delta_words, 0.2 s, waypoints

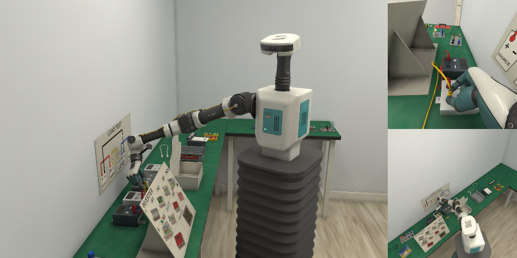R -267 818 1653, 45 86 -25, -48 0 -88, 0, tips 14 36 124, 16 58 126, 7 45 63, -10 43 56, -22 42 51. Base. Camera 920, 0 30 96, 100 1 0

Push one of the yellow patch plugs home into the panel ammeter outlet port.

R up 1 tipaway 0 close 1t501511496i502488496m500500501r500501500l500500500 B500500500
